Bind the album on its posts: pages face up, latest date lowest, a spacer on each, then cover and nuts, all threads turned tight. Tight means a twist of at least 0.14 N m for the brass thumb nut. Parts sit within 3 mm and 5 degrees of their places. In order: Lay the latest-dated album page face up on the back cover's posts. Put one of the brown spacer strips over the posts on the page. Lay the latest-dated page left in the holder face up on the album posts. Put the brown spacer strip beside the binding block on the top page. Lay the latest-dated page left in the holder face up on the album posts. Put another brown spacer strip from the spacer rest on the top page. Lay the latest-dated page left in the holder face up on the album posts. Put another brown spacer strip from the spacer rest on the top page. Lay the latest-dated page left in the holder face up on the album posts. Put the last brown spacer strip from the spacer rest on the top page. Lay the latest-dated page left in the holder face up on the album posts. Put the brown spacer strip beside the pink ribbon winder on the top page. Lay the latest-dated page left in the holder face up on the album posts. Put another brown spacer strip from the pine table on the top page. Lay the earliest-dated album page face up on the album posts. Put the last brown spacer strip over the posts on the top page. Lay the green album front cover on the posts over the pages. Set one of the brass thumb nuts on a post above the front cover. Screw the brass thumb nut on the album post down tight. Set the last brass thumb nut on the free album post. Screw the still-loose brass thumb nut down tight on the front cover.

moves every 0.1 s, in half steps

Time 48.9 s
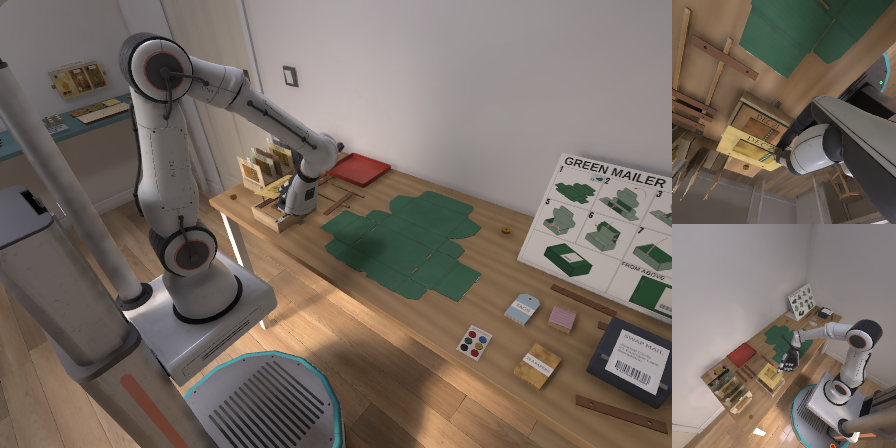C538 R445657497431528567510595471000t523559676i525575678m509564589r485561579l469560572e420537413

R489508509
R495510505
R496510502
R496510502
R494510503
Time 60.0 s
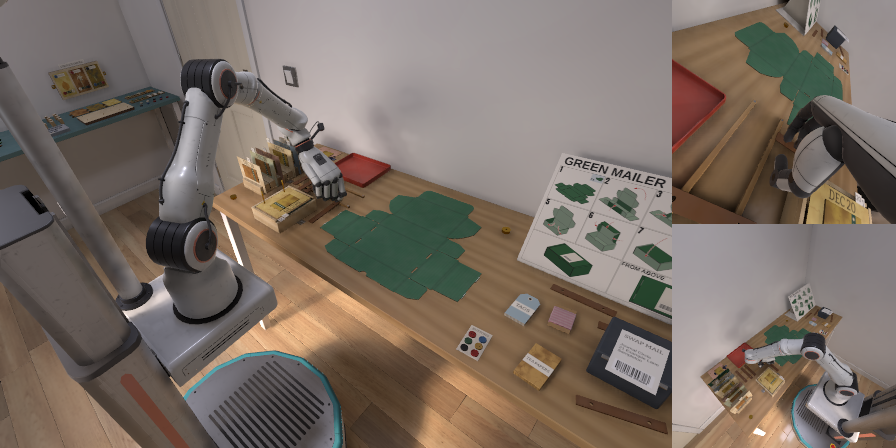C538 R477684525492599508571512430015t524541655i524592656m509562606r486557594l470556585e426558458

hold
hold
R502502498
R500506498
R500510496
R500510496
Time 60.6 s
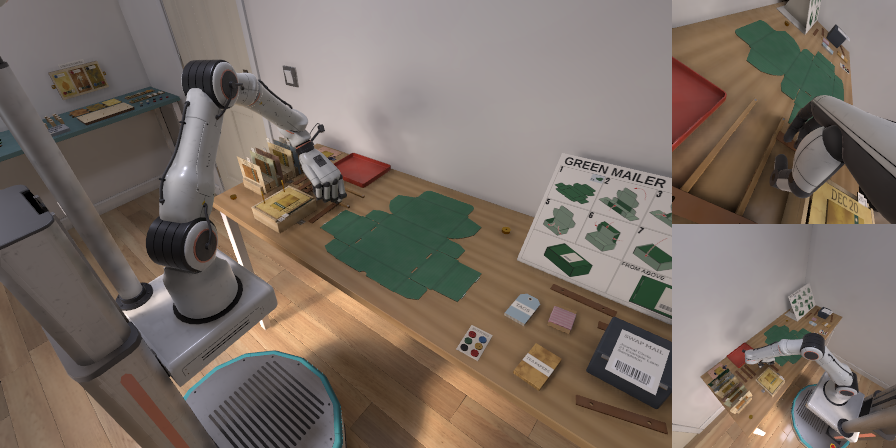C538 R477686525491599508571512430015t524541655i524592656m509562606r486557594l470556585e426558458

R500510498
R500508498
R500508498
R502510498
R500498498i500501501
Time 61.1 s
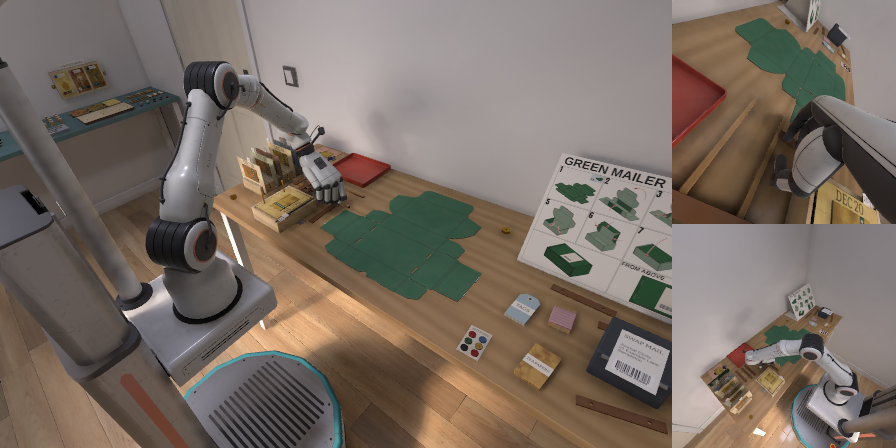C538 R477688525492599508570511430014t524541655i525591655m509562605r486557594l470556585e426559459

hold
hold
hold
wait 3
R500500496502500502500i499501501
R497500494
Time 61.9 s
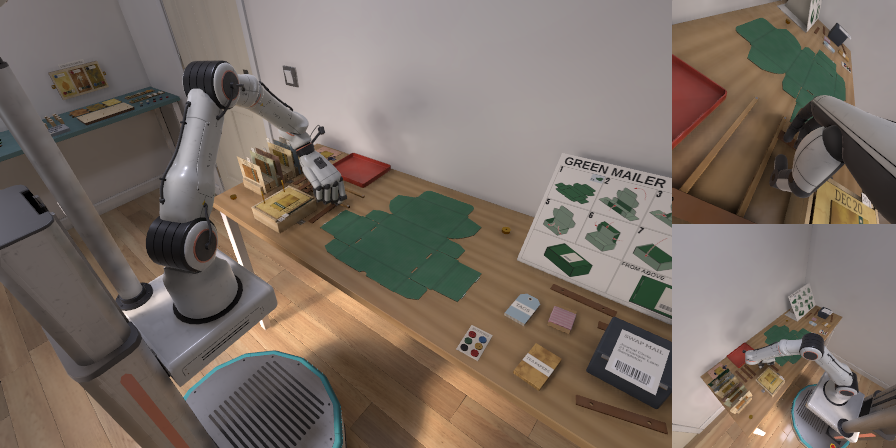C538 R477688525491599509570513430015t524541655i524592656m509562606r486557594l470556585e426559459

R493502489
R488502487i499502501
R488502485
R490502487
R493500491
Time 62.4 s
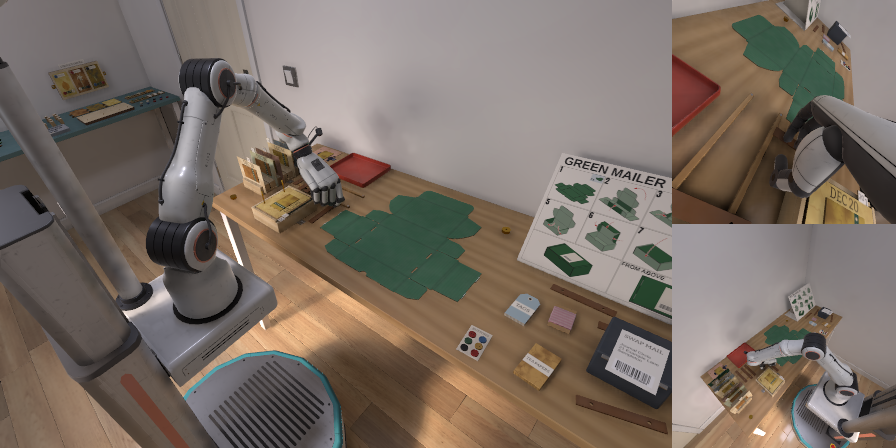C538 R475688522491599509571513430015t524541655i524592656m509562606r486557594l470556585e425557457

hold
hold
Ri499502501
R500492496
R500484496
R503484492498500498500
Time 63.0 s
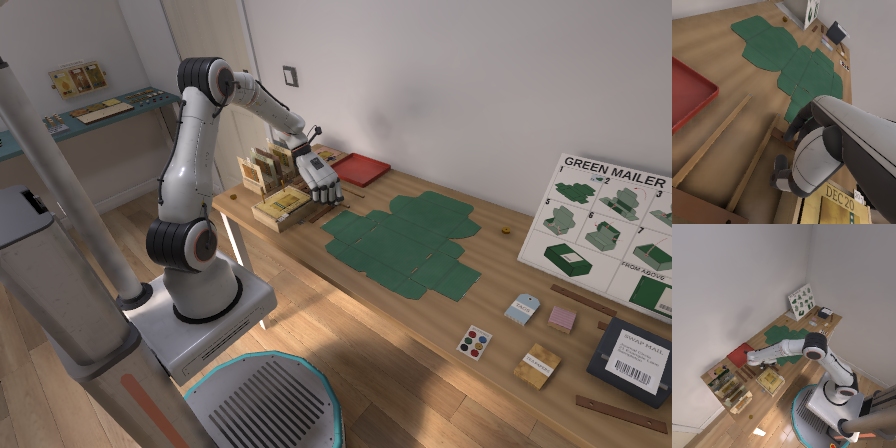C538 R475686522491599509570512430016t524541655i524594657m509562606r486557594l470556585e425556456

R506492485495500495500i500499499
R511498476493500491500
R513498472491500489500
R511498474491500491500i500499500
R506498481493500495500
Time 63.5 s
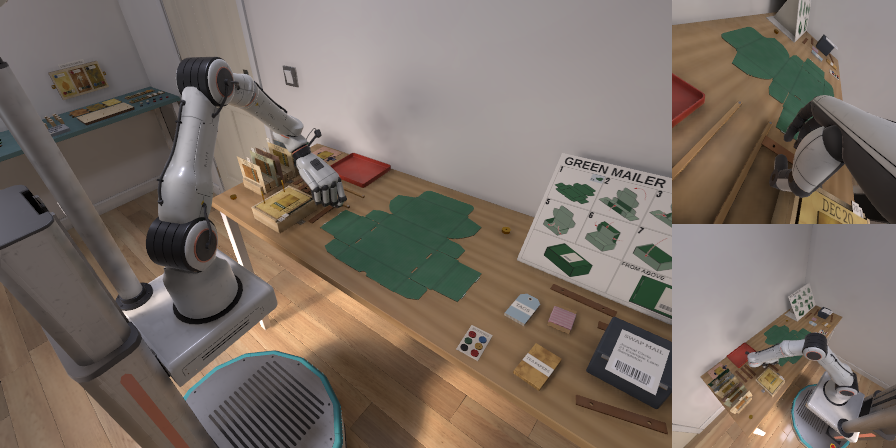C538 R478686516498600502571502430016t524541655i524593657m509562605r486557594l470556585e424556457

R503500490
hold
R502498498500500498500
hold
hold
hold
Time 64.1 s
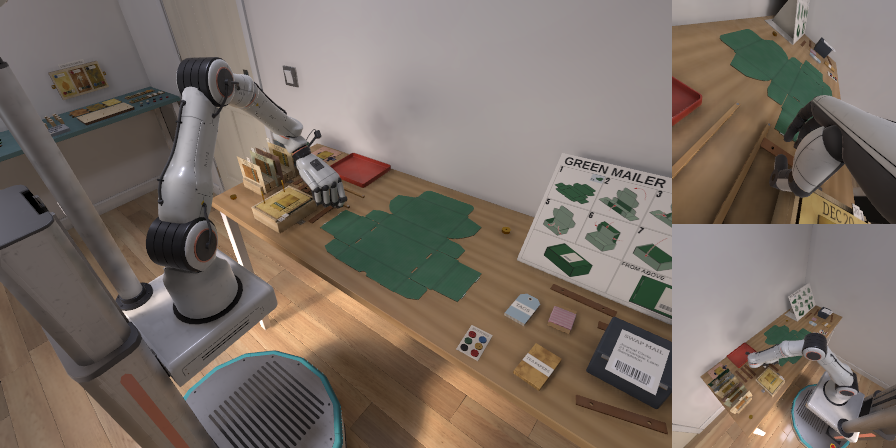C538 R478686515500600501571501430015t524541655i524593657m509562605r486557594l470556585e424557457

R500502500498500498500
R500506502496498497500
R502510504496498497500
R504510502
R504508500500500498500
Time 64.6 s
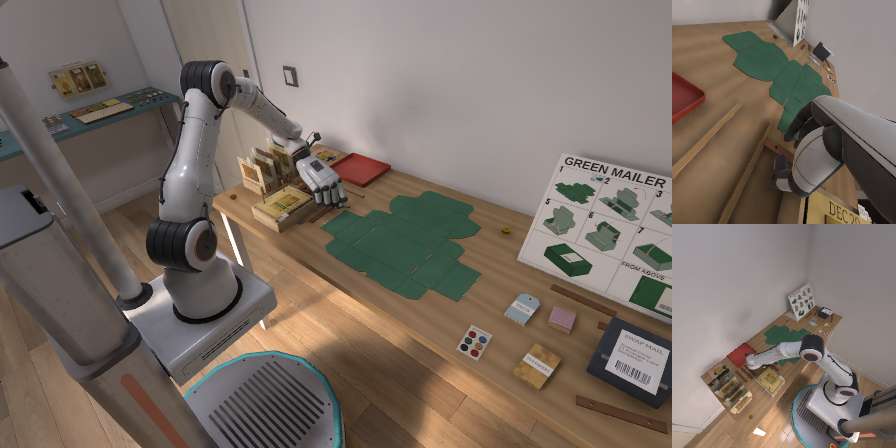C538 R479688516502600498572497430015t524541655i524593657m509562605r486557594l470556585e425559460

R502508498
R500510498
R500510498
R500510498
R500510498
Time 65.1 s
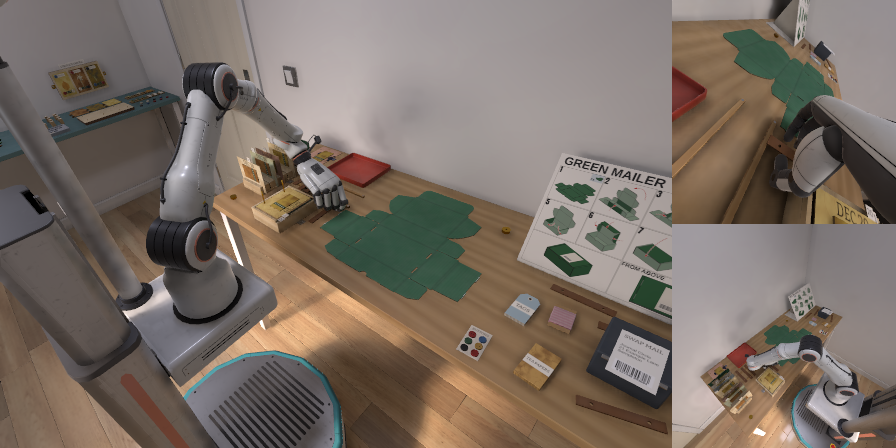C538 R479691516502600498572497430015t524541655i524593657m509562605r486557594l470556585e425560461

R500510498
R500498498
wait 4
Ri500499500
hold
R502496496
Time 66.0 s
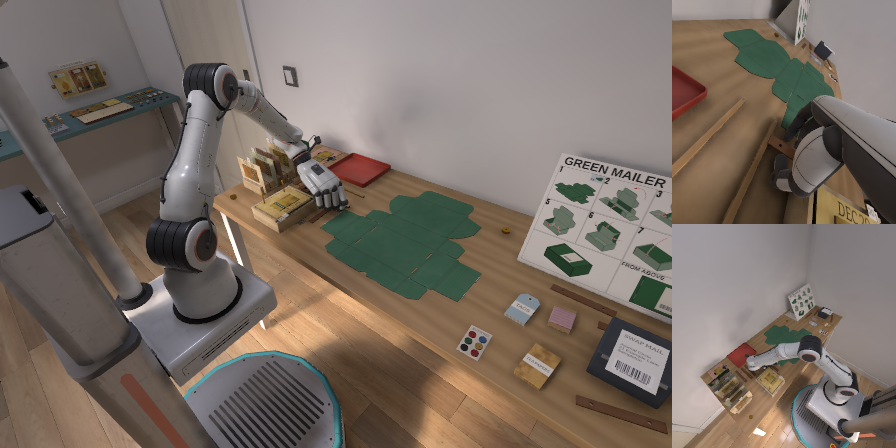C538 R479691516502600498572497430015t524541655i524593657m509562605r486557594l470556585e425561461

R502494496t500503500i500496500
R500494498t500505500i501495500
Ri501495500
Ri501495500
Rt500502500i500495500
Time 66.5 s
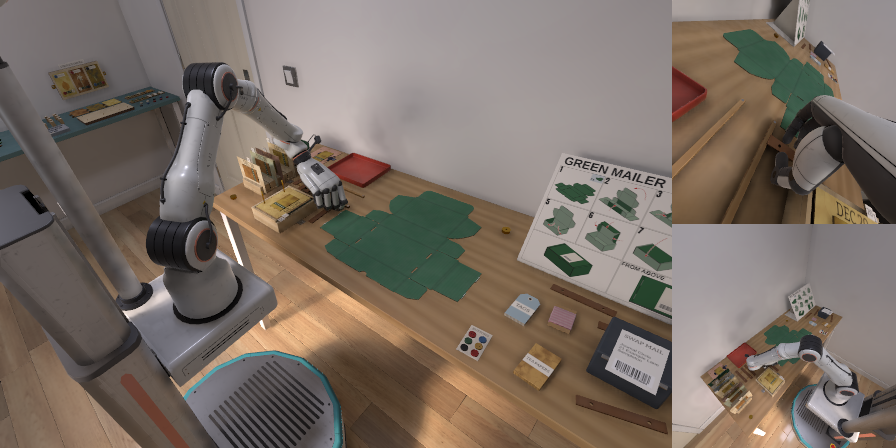C538 R479690516502600498572497430008t524545655i525587657m509561605r486557594l470556585e425560461

Rt500502500i500495500
Rt500503500i500495500
Rt500499499i500499499
Rt501501499i501497498m500500498r500500498l500500499
Rt501504498i501495497m500499495r500500496l500500496
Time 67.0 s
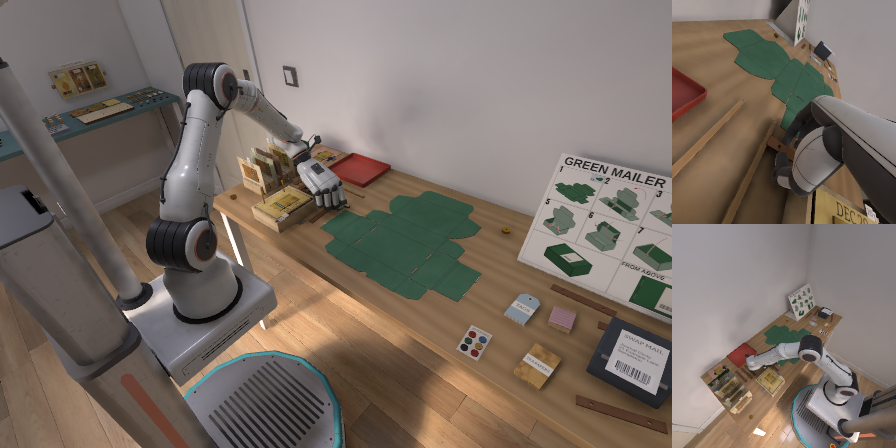C538 R479691516502600498572497430005t525546654i526583656m509561604r486557593l470556584e425560461

R500498496t501506498r500500496l501500496
R495498493t500507498i501494498m500500495r500500496l501501496
R493498489t500504499i500497499m500500495r500500496l501501496
Rr500500496
Rt500502499i500498499r500500498l500500499
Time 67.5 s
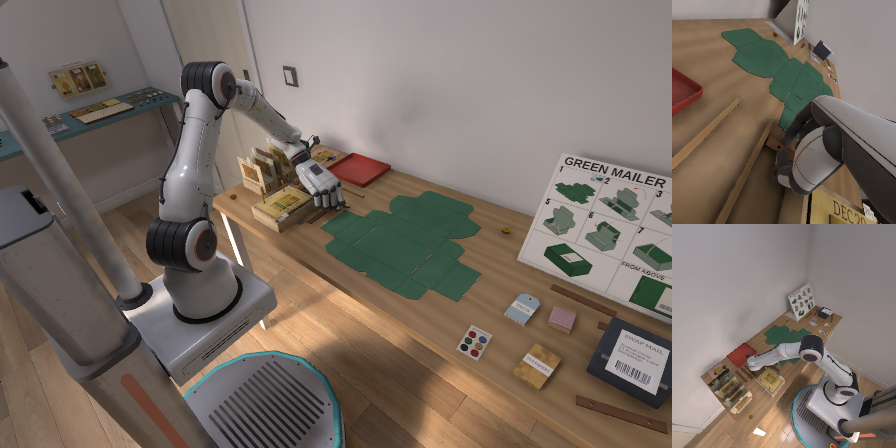C538 R478690515502600498572497430002t524548654i526582656m509561597r486557586l470557578e424559460

R500498498t500500499i500499500m500500502r500500502l500500502
Rt500499500i500501500m500500503
Rt500499500i500502500
Rt500498500i500503500
Rt501496500i500504500r500500501
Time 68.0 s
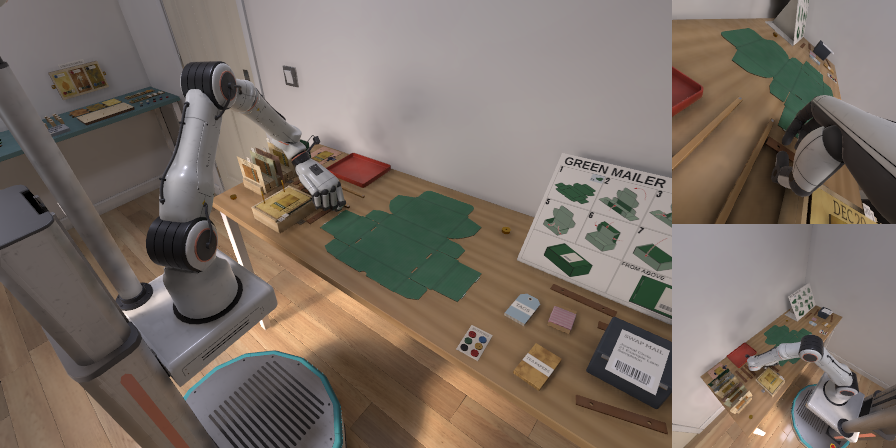C538 R478690515502600498572497430005t524546654i526585657m509561599r486557589l470557580e424559460

Rt500493500i499508500m500500503r500500503l500499502
Rt500495501l500499503
Ri499505500m500501505r499500503l500499503
Rr499500502l500500502
Rr500500502l501500502
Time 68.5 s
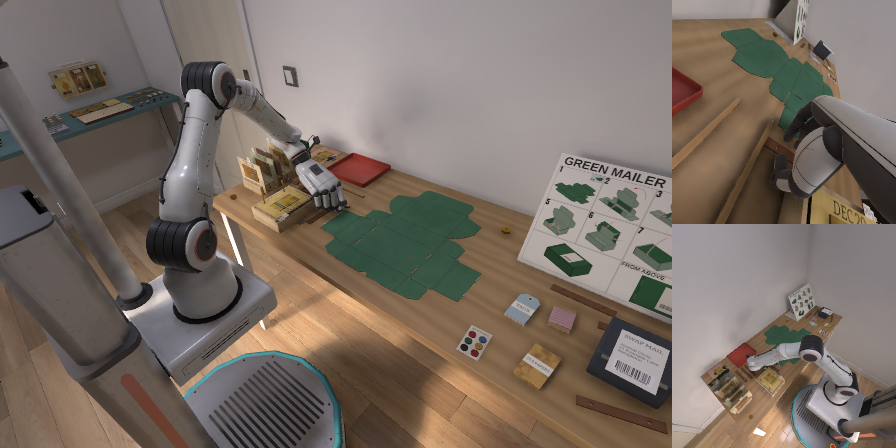C538 R478690515502600498572497430015t524541655i524593657m509562605r486557593l470556584e424560460

hold
R500496498r500500501
R500488498
R500482498
hold
R500496496
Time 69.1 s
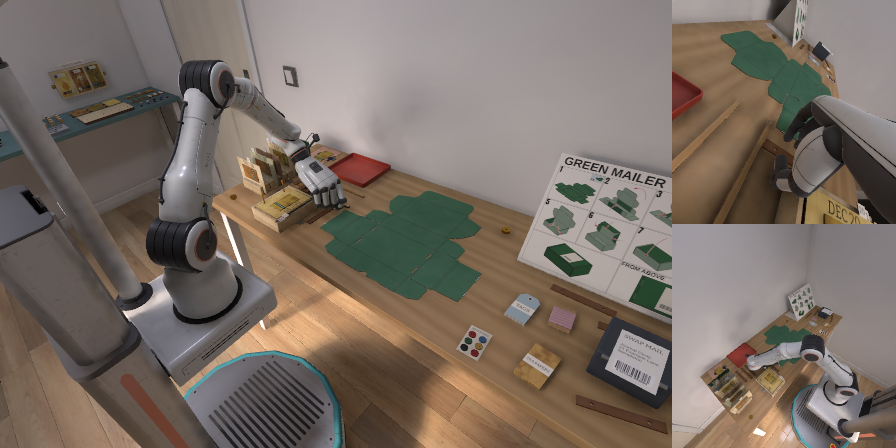C538 R478688515502600498572497430015t524541655i524593657m509562605r486557594l470556584e424558459

hold
hold
R500500498
R500504500
R498508500500502500500
R498508500
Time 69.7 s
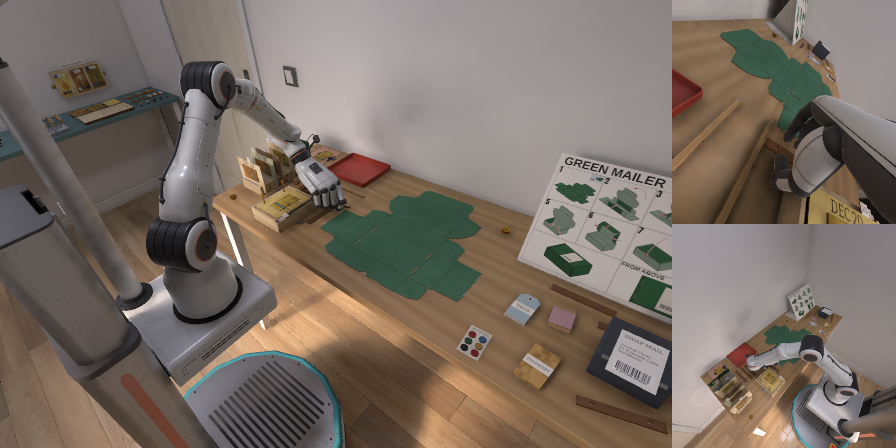C538 R478690515502600497571497430015t524541655i524593657m509562605r486557594l470556584e424559460

R500508498500502500500
R500508498
R500510498
R500510498
R500498496
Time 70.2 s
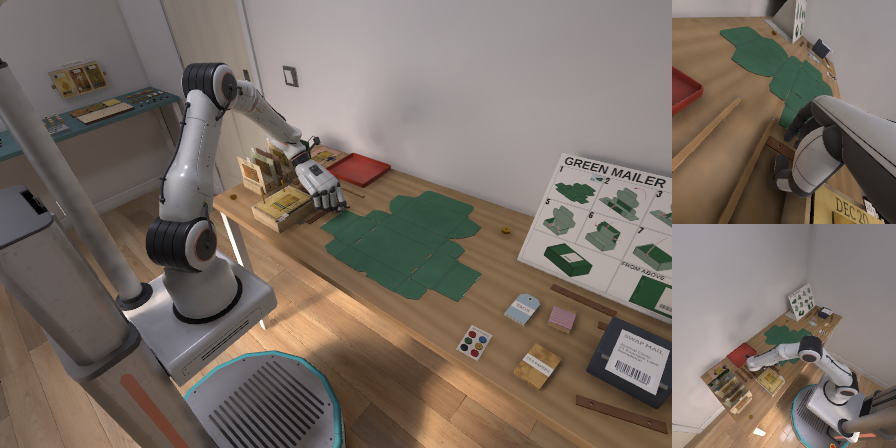C538 R478691516502600498571497429015t524541654i524593656m509562605r486557594l470556584e425560461

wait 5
R500498498
hold
R500500498
R500502498t500502500i500497500
Rt500505500i500495500
hold
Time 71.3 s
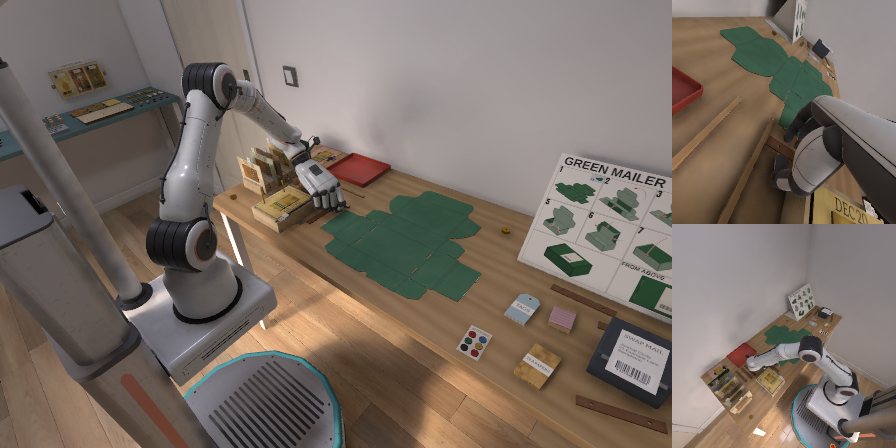C538 R478691515502600498571497429013t524542655i525591657m509562605r486557594l470556584e424560461

Ri500495500
Ri501495500
Rt500501500i501495500
Rt500502500i501495500
Rt500503500i500495500
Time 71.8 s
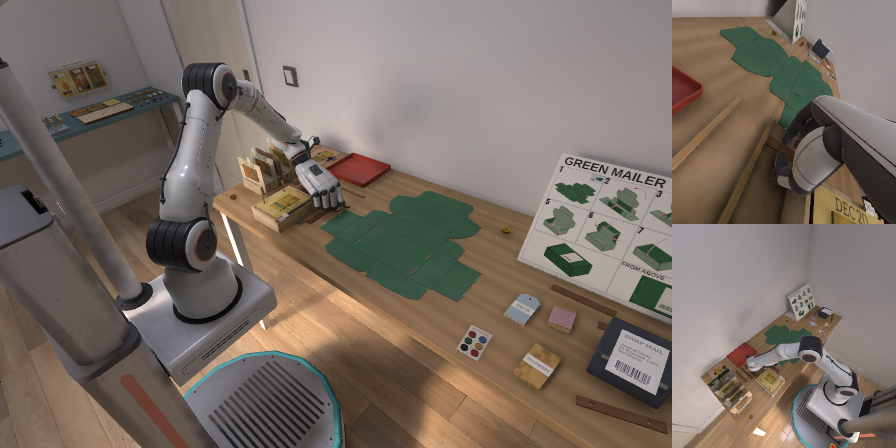C538 R478691515502600498571497429005t524546654i526583656m509562605r486557594l470556584e424560461

Rt500504500i500495500
Rt500501499i500499499
R500504496t501506497i501495497m500500498r500500497l500500498
Rt502510495i502491495m500500495r500500496l500500496
R500500496t502512496i502489495r500500496l501500496
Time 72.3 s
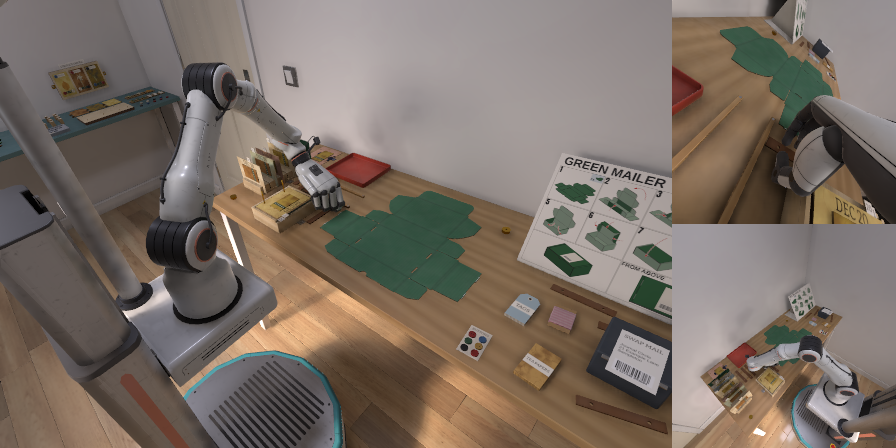C538 R478691515502600498571497429004t524547654i526582656m509562603r486557591l470556582e424560461

R500492496i502488495m500500495r500500496l501501496
R500480498t501512495m500500496r500500496l501501496
R502460498t501513494m500500496r500501496
R500448498m500500496r500501496l500501497
R500464496m500500496r500501496l500501497
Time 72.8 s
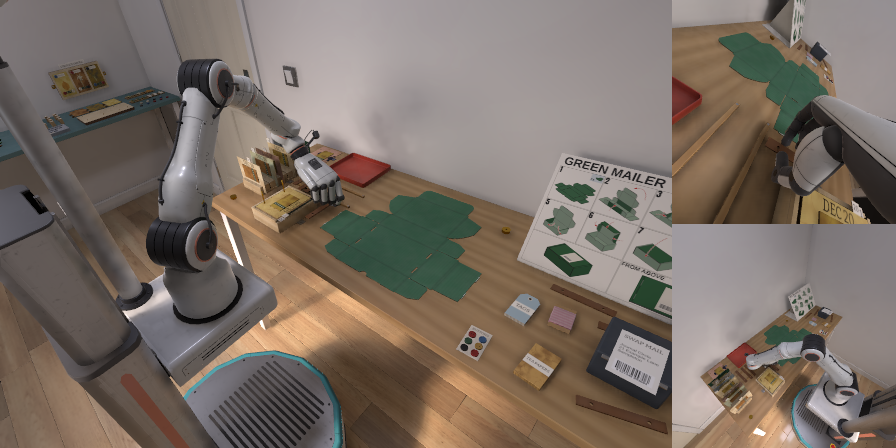C538 R478684515502600498571497429004t524547655i526582657m509562595r486557585l470557577e423557458

Rm500500496r500501496l500501497
Rm500501496r499501497l500501497
hold
R500494498m500502498r499502498l500501498
R498482498
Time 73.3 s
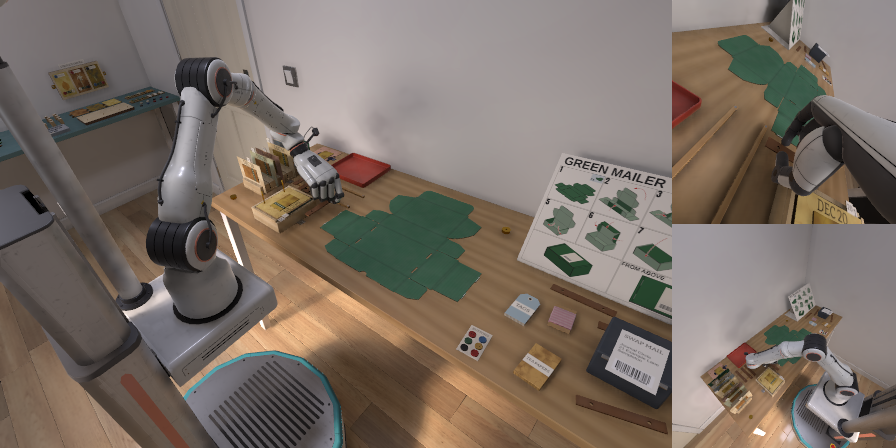C538 R478682515502600497571496429005t524547655i526582657m509563590r486559581l469559573e423557457

R496464498
R490436499m500500499r500502499
R486414500502500502500
R480400502
R472396505
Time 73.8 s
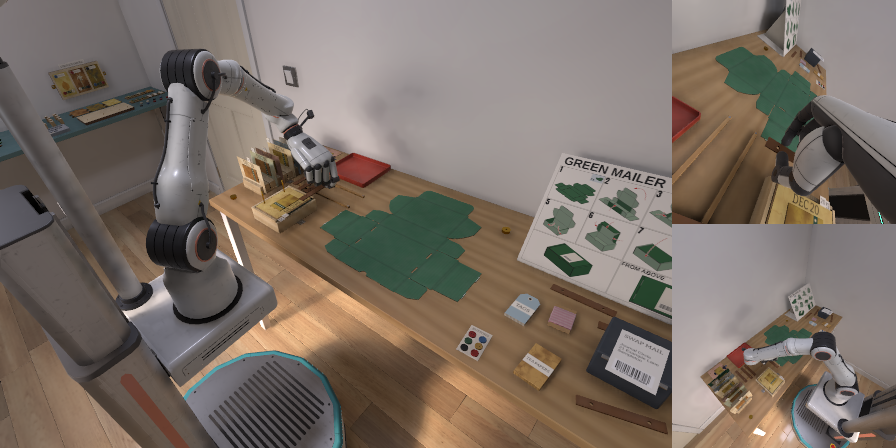C538 R475664516502600499571498429005t524547655i526582657m509564589r486561579l469559572e420550449

R463398509
R453404512
R439418515500500502500
R428434519
R418466522500500502500
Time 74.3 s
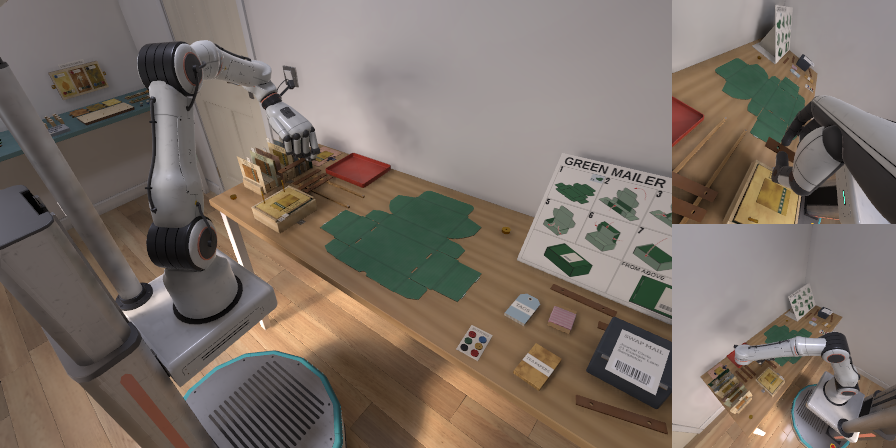C538 R460641520501600499571499429005t524547655i526582657m509564589r486561579l469559572e413545442

R412500523
R418540522500500502500
R432566518
R451584512
R465586506502500504500
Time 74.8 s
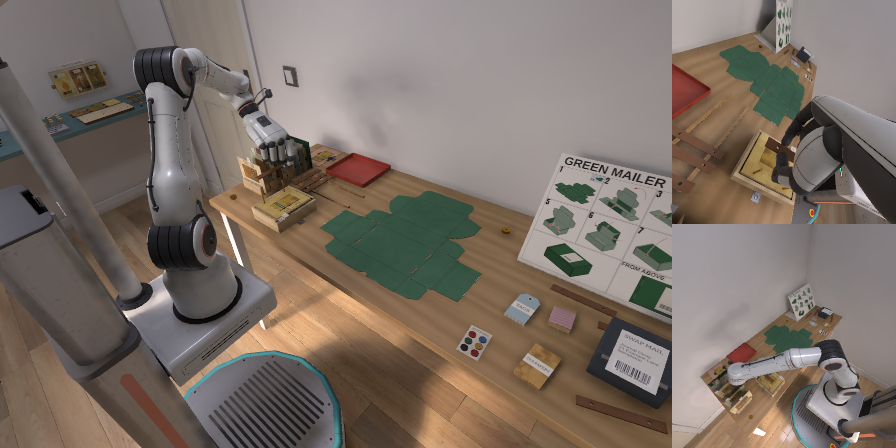C538 R441652526501600499571498429005t524547655i526582657m509564589r486561579l469559572e408549449

R478568503
R488544501
R496522500
hold
hold
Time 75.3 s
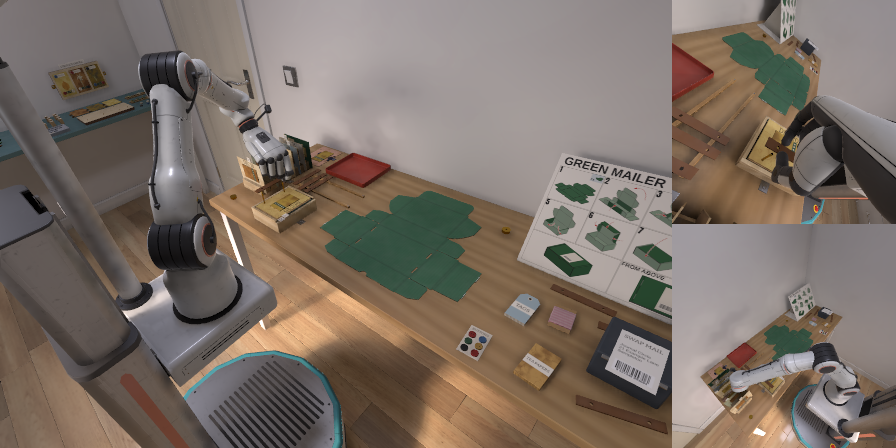C538 R437663527500600500571500429005t524547655i526582657m509564589r486561579l469559572e407551453

hold
R500498498
R496500500502500498500
R492502503504500498500
R492504503504500498500
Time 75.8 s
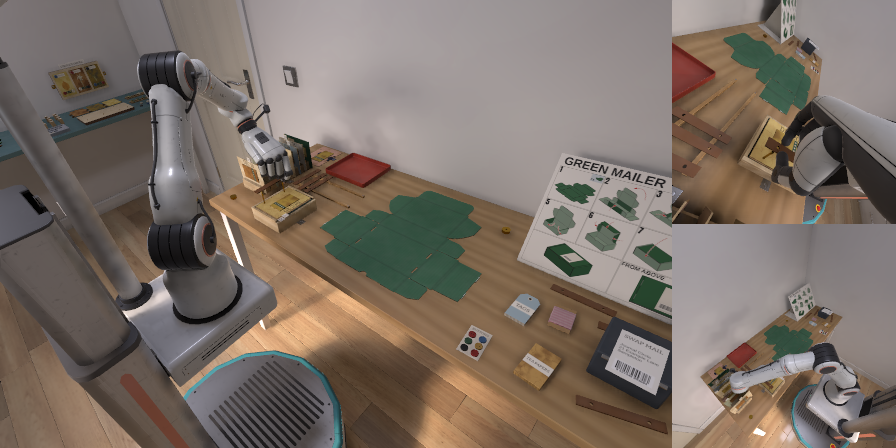C538 R436663528501600502571501429005t524547655i526582657m509564589r486561579l469559572e406551453

R492504503
R493504505
R496504502
R500506498
R502506496
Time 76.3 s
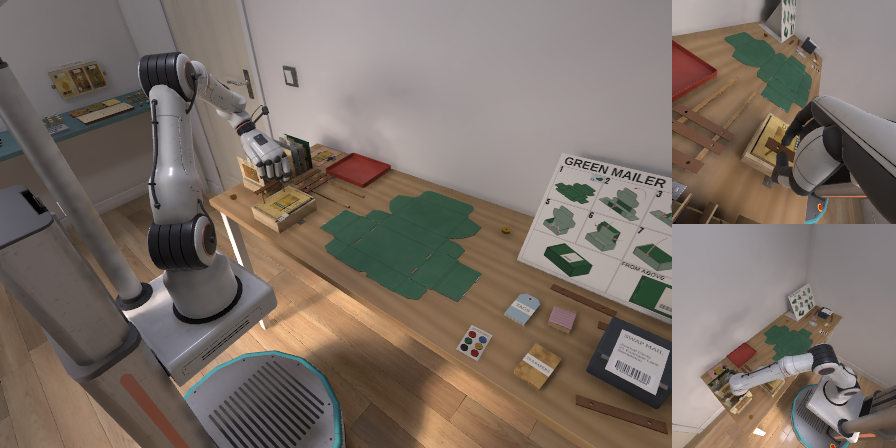C538 R435665529502600502571500429005t524547655i526582657m509564589r486561579l469559572e406552454

R503506496
R503504494
R503506494
R502506496
R500508498
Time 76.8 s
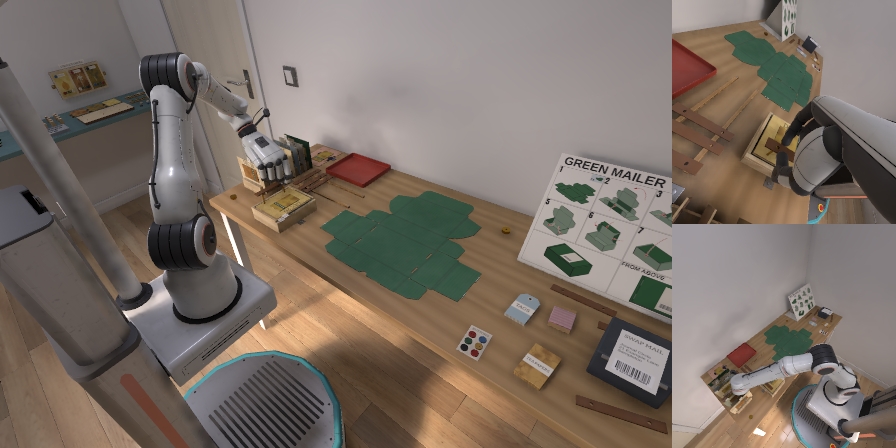C538 R436667528501600502571501429005t524547655i526582657m509564589r486561579l469559572e406552455

R500506498
R500506498
hold
R500500498
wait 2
R500490498
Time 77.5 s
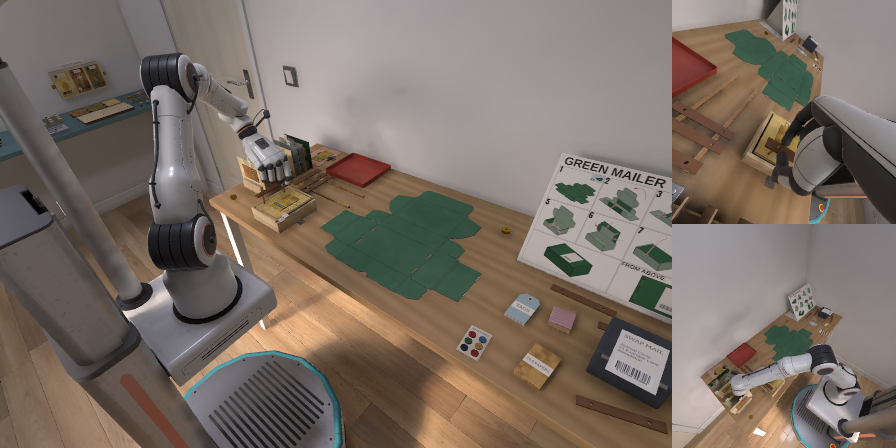C538 R436668528501600502571501429005t524547655i526582657m509564589r486561579l469559572e406553455

R500482498
R500476498
R500480496
R500488498
hold
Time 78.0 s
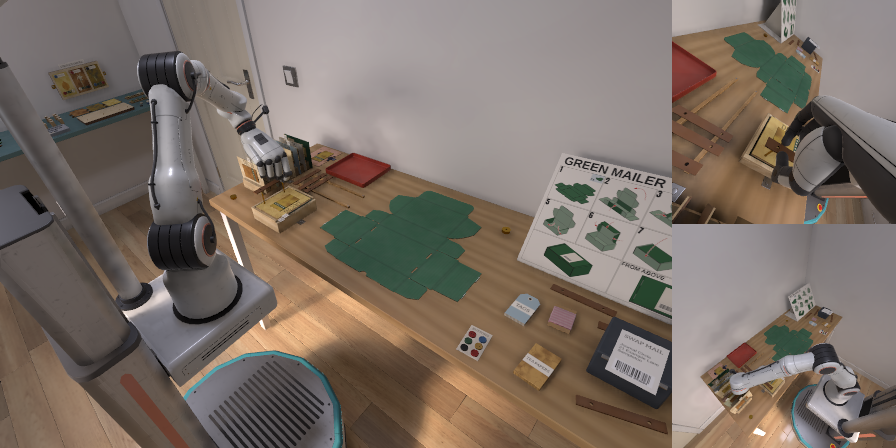C538 R436664528501600502571501429005t524547655i526582657m509564589r486561579l469559572e406551454

R502498498
hold
hold
hold
R498506496496502502500
R495514495495506505500
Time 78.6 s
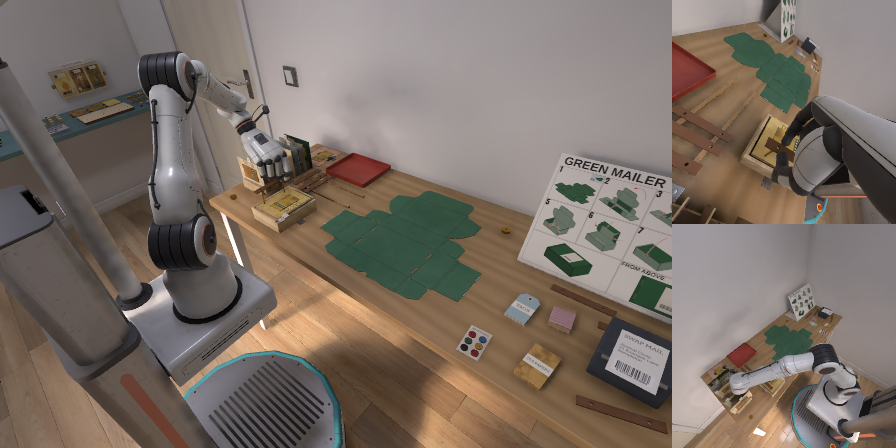C538 R436664528501600501570500429005t524547655i526582657m509564589r486561579l469559572e406552454

R497514494
R501508494
hold
hold
R502508496
R503512494
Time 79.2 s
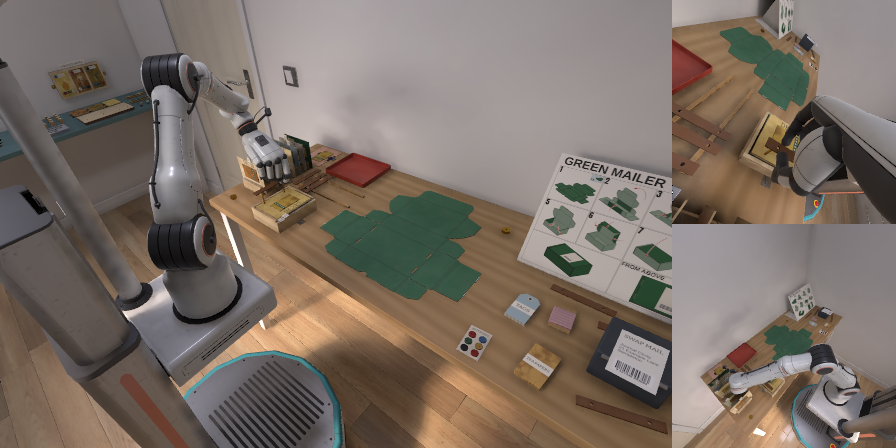C538 R435666528499600500569500428005t524546655i526581656m509564589r486561579l469559572e407553456

R503516492498500500500
R503518492
R500498498500500500500t501509497i501493497m500500501l501500501
R500498500t501506499i501495498m500500503r500499502l501499502
Rt501504500i500497499m500499505r500498504l501498504
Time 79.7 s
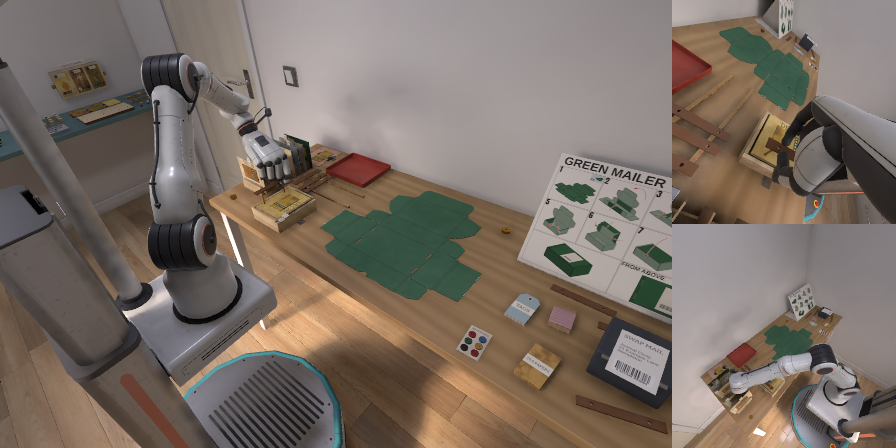C538 R435666527500600500569500427004t523547654i526581656m509564590r486561580l469559573e407553456

Rt502503499m500499506r500498505l501498505
Rm500499505r500499504l501499504
hold
Rm499500503r500499502l501500502
R502492496
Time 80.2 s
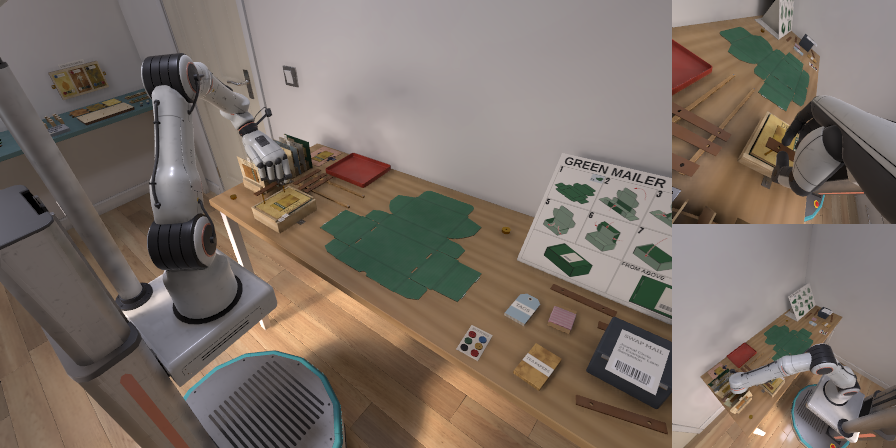C538 R436666528500600500569500428004t524547654i526582657m509562597r486559586l470557578e407553456

R502484496
R500478496
R500478498t500505499i501496498
R500486498t500506498i501494497
R502494498m500500499r500500499l500500499
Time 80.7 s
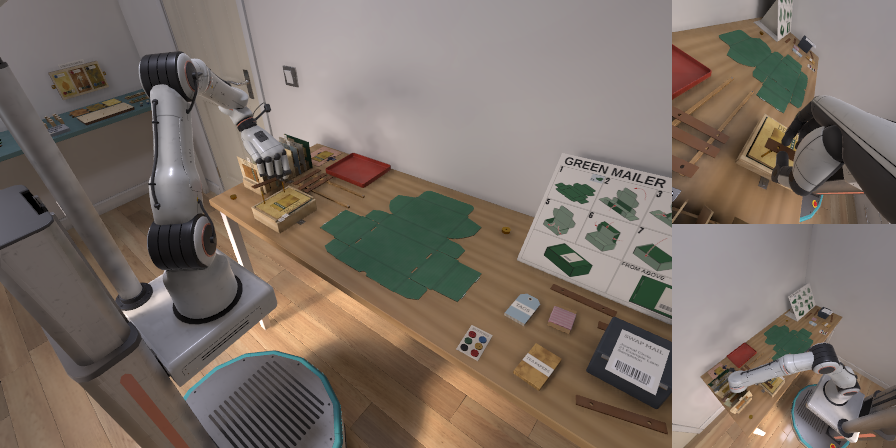C538 R435662527499600500569500428004t524547655i526582657m509562598r486558587l470557579e407552454

Rt501507497i501493497m500500498r500501498
hold
R500500498502500500500t501509496i501493497m500500498r500501498l501501498
R496508500516502484500
R493518505532504466500t502510496i502492497m500501498r499501498l500501498
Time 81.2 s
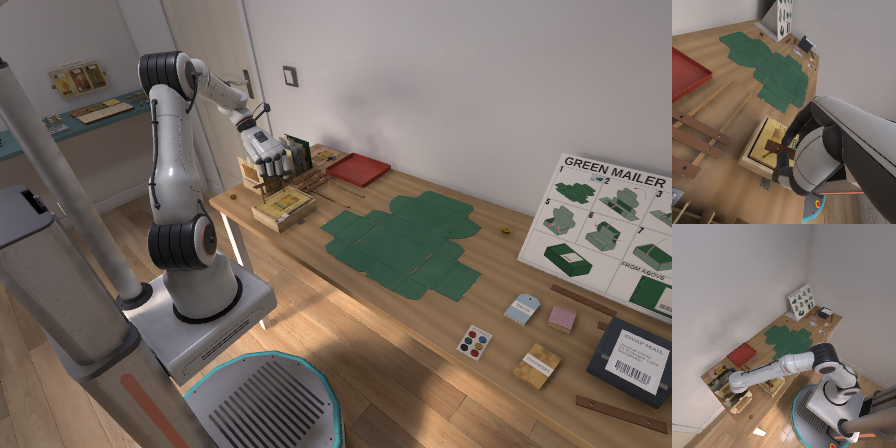C538 R436663528504600504568500427003t523547655i526581656m509562595r486559584l470558577e406551453

R490516503531504470500
R496510498515502488500t502511495i501491496m500501498r499501498l500500498
hold
R502500498500500500500t502512494i501490495m500500497r500501498l501500498
hold
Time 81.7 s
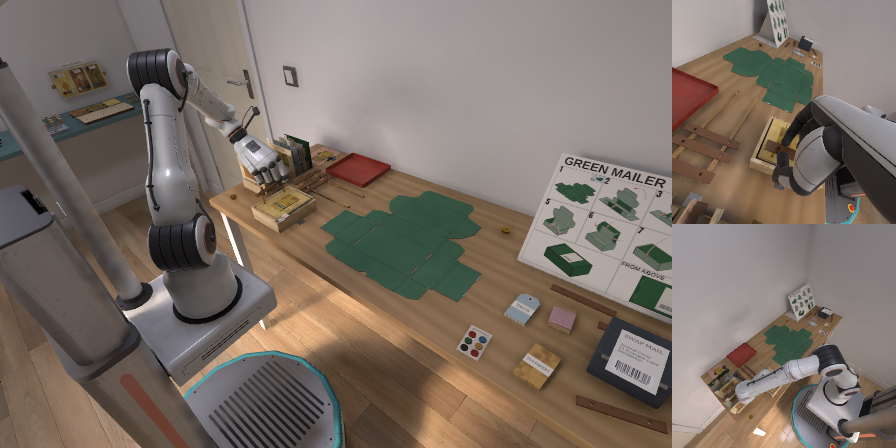C538 R436666529518597518567501426004t523547655i526581656m509563592r485560582l469558574e403549450

Rt503514494i502489495m500500498r500501498l500501499
hold
R502500496
R503502494t503514493m500501499r500500499l501500499
hold
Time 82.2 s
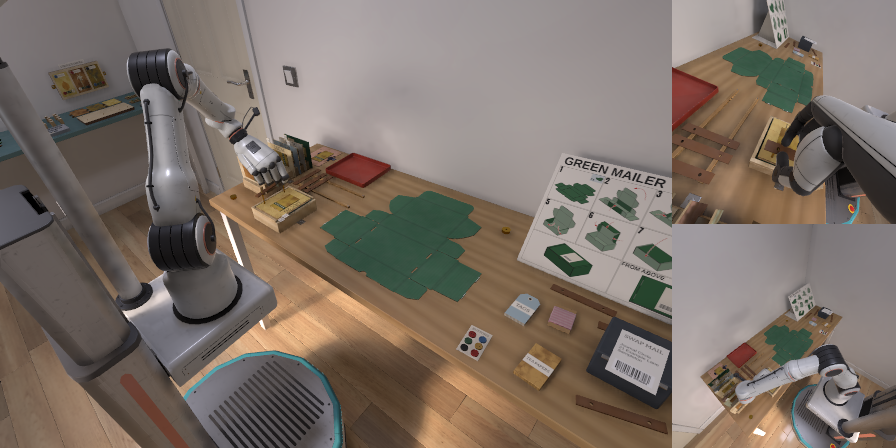C538 R436666529518597517567501426004t523547656i526580656m509564590r486561580l469559573e403549450

R504500498
R502500500
R500500500
hold
R498500498
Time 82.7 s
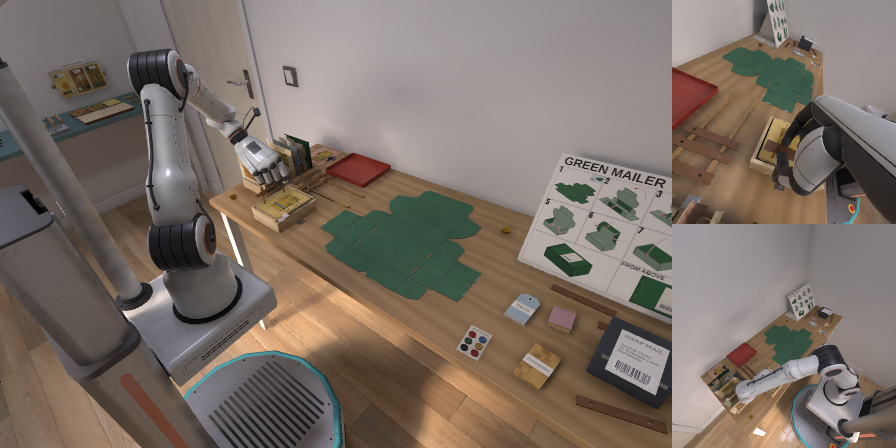C538 R436666529518597517567501426004t523547656i526580656m509564589r486561580l469559572e403549451

R498500496
R499500494
R501500494
R503500496
hold
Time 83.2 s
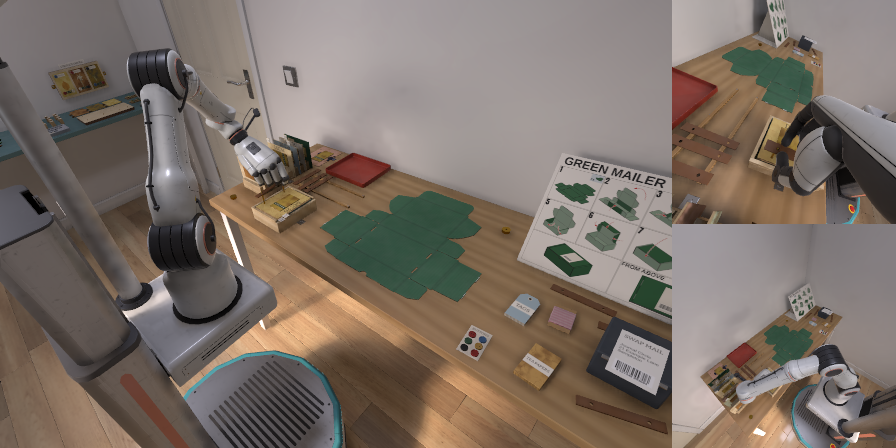C538 R436667529518597517567501426004t524547656i526580656m509564589r486561580l469559572e403549450

R504500498
R504500500
R502500500
R500500500
R498500498
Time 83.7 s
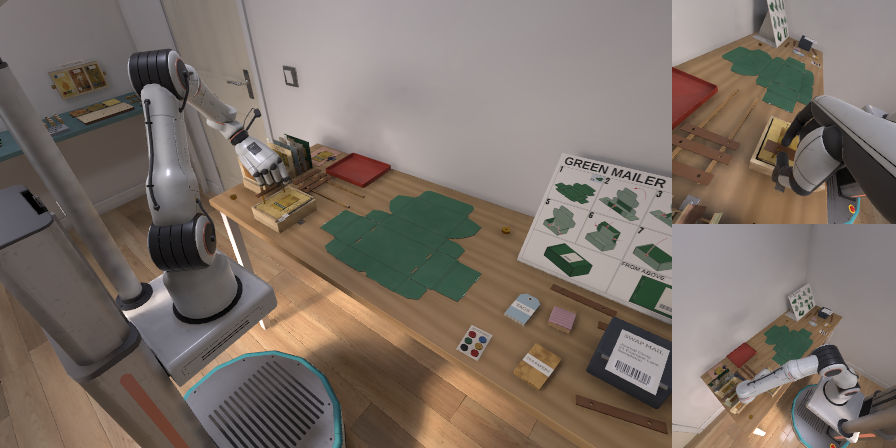C538 R436667529517597517567501426004t524547656i526580656m509564589r486561580l469559572e403550451

R498502498
R498504498t503515492i502491496
R500506498
R500506498
R500506498
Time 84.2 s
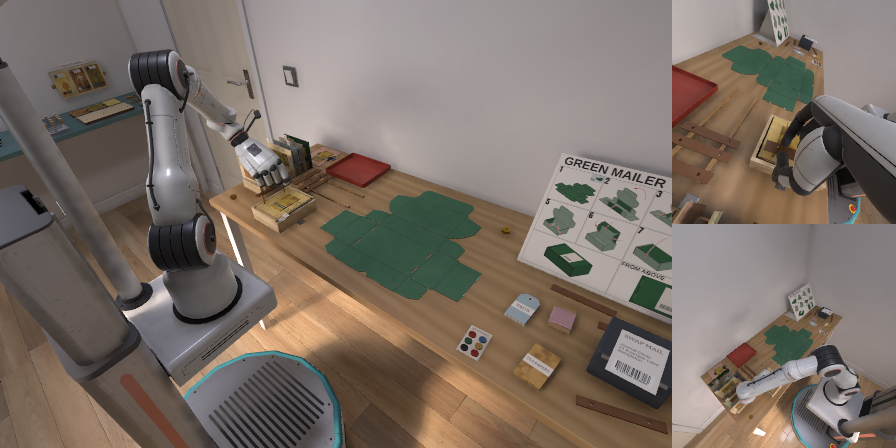C538 R436669529517597517567501426004t524547655i526581657m509564589r486561580l469559572e403550452

hold
hold
hold
R502488498
R502478496
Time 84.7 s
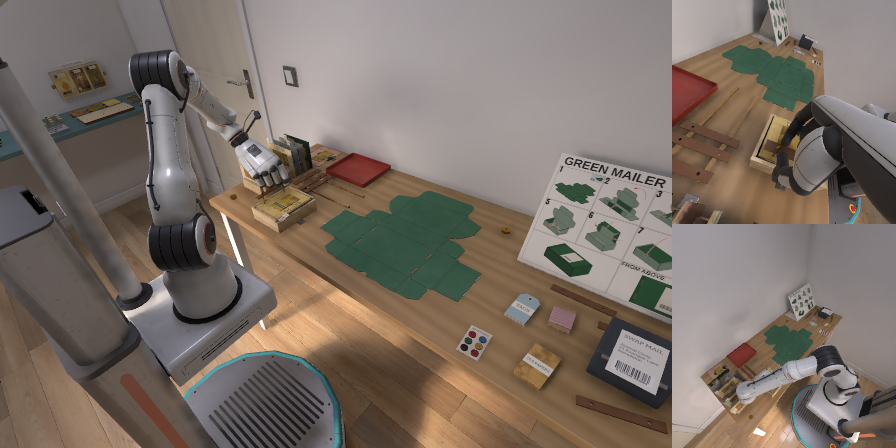C538 R436668529517597517567501426004t524547655i526581657m509564589r486561580l469559572e403550451

R502476496
R500480498
R500488498
hold
hold
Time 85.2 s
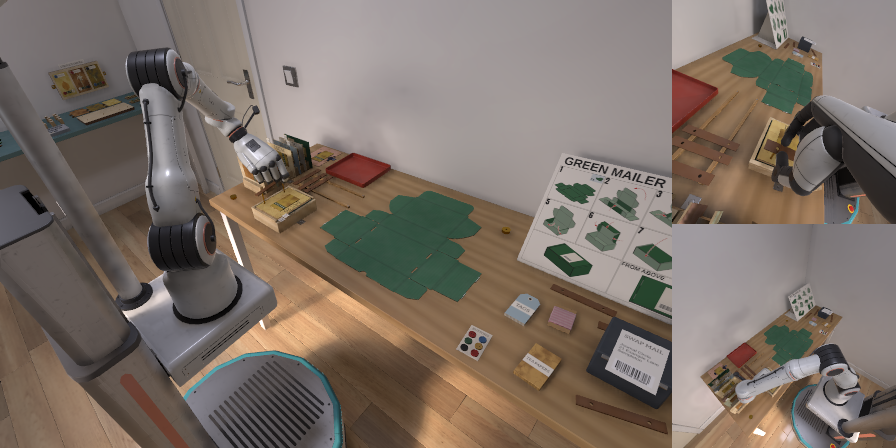C538 R436664529518597517567501426004t524547655i526581657m509564589r486561580l469559572e403549450

R498500498499498488500
R496504498498496480500
R498506498500496484500
R502506496
hold
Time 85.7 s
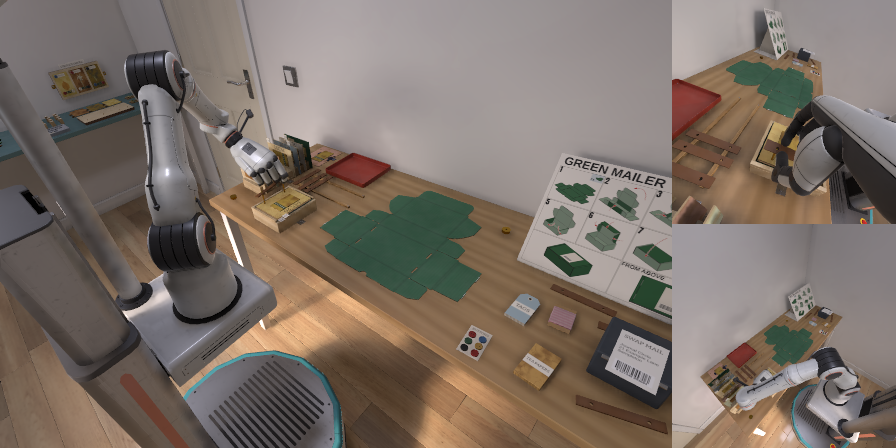C538 R436666529527595517569494427004t524547655i526581657m509564589r486561580l469559572e401550452

R502500496
hold
hold
R503500496
R505502493
R505504493
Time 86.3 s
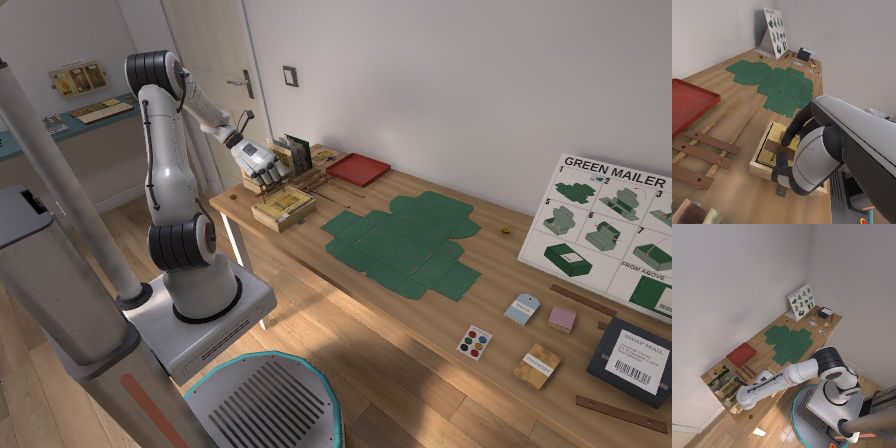C538 R436666528527595517568494427004t525547656i526580656m509564589r486561580l469559572e401550452

R504504498
R504502500498500500500t501516491i501492497
R502502500
hold
R500504498
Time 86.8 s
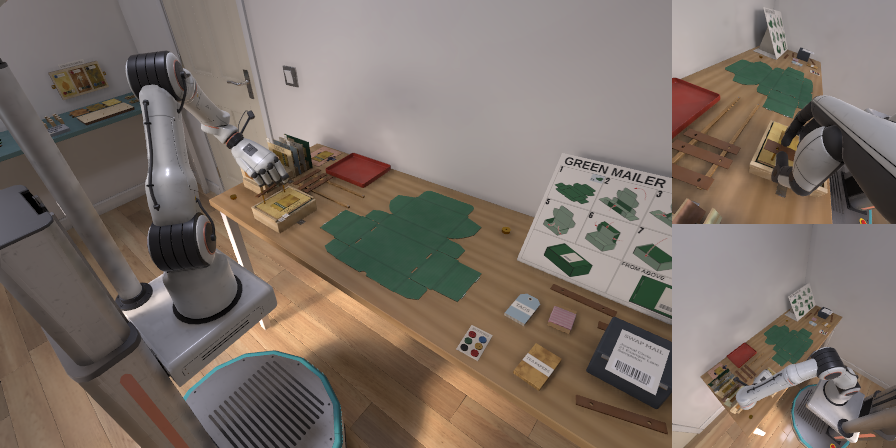C538 R436667529527595516568493427004t524547655i526580656m509564589r486561580l469559572e401551452

R498500498
R498500496
hold
R499500494
R501500492
